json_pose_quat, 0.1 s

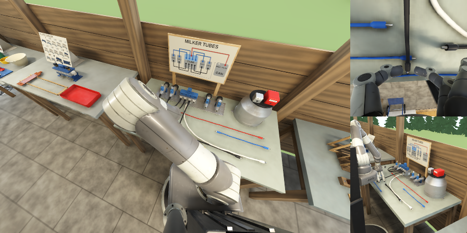R 384 175 43, -4 -6 -100, -39 -92 7, 25, tips 0 -25 158, 30 125 157, 0 23 160, -30 124 157. Base. Head 2 56. Camera 12 158 863, 56 2 -83, 3 -100 0
{"arm": {"position": [0.384, 0.175, 0.043], "rotation": [0.032, 0.979, -0.200, -0.016], "gripper": 0.025, "thumb": [0.000, -0.025, 0.158], "index": [0.030, 0.125, 0.157], "middle": [0.000, 0.023, 0.160], "ring": [-0.030, 0.124, 0.157]}, "base": [0.000, 0.000, 0.000], "head": [0.035, 0.978]}

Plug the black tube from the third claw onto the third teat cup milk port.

{"arm": {"position": [0.380, 0.176, 0.026], "rotation": [0.042, 0.981, -0.184, 0.036], "gripper": 0.024, "thumb": [0.000, -0.025, 0.157], "index": [0.030, 0.126, 0.156], "ring": [-0.030, 0.125, 0.157]}, "head": [0.035, 0.976]}
